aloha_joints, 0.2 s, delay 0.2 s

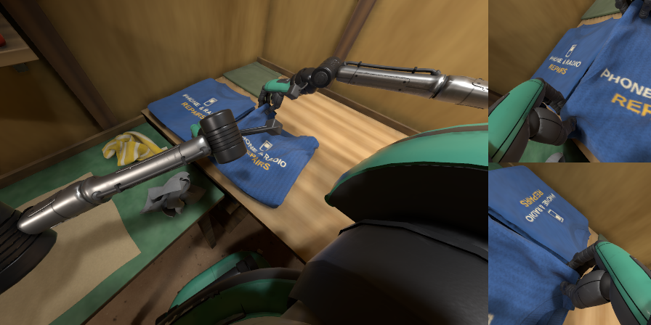R joints 45 98 -47 114 86 -32 6, 500 -387 898, 15 3 -99, 95 28 15, 3, tips 17 41 123, 22 60 126, 4 58 125, -13 55 123, -28 53 109. L joints 73 2 -80 107 20 -101 78, 421 -157 894, 15 -2 -99, -97 19 -15, 0, tips 14 -45 121, 17 -60 126, 4 -58 125, -13 -52 122, -28 -54 109. Torso joints 208. Base. Head -32 46. Camera 140 -42 1246, 47 -36 -81, -52 -85 9
[1.269, 0.027, -1.394, 1.871, 0.341, -1.755, 1.353, 0.00, 0.014, -0.045, 0.121, 0.017, -0.060, 0.126, 0.004, -0.058, 0.125, -0.013, -0.052, 0.122, -0.028, -0.054, 0.109, 0.793, 1.706, -0.828, 1.998, 1.501, -0.550, 0.103, 0.03, 0.017, 0.041, 0.123, 0.022, 0.060, 0.126, 0.004, 0.058, 0.125, -0.013, 0.055, 0.123, -0.028, 0.053, 0.109, 0.208, 0.000, 0.000, 0.000, -0.550, 0.798]

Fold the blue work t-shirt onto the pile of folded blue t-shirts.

[1.267, 0.027, -1.396, 1.869, 0.339, -1.752, 1.354, 0.00, 0.019, -0.069, 0.108, 0.019, -0.038, 0.117, 0.005, -0.048, 0.120, -0.013, -0.051, 0.122, -0.028, -0.053, 0.109, 0.793, 1.705, -0.828, 1.997, 1.500, -0.551, 0.103, 0.00, 0.020, 0.071, 0.108, 0.020, 0.038, 0.117, 0.005, 0.047, 0.120, -0.012, 0.047, 0.120, -0.027, 0.052, 0.109, 0.208, 0.000, 0.000, 0.000, -0.549, 0.798]
